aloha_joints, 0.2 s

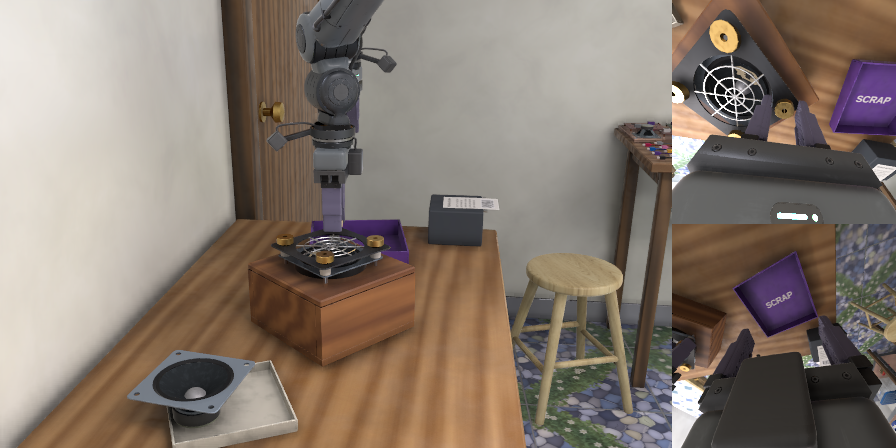R joints 85 9 -105 67 -73 1 149, 548 -58 244, 0 0 -100, 0 -100 0, 94. L joints 82 30 -117 83 -58 -3 -28, 499 209 155, 0 0 -100, 14 -99 0, 35. Torso joints 609. Base. Camera 219 1211 508, 25 -91 -33, -97 -26 -2
[1.426, 0.523, -2.043, 1.445, -1.017, -0.060, -0.493, 0.37, 1.478, 0.164, -1.835, 1.172, -1.278, 0.022, 2.595, 1.00, 0.609, 0.000, 0.000, 0.000]

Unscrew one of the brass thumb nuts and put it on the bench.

[1.485, 0.491, -2.154, 1.459, -0.946, -0.010, -0.913, 0.37, 1.477, 0.163, -1.836, 1.170, -1.277, 0.022, 2.594, 1.00, 0.610, 0.000, 0.000, 0.000]
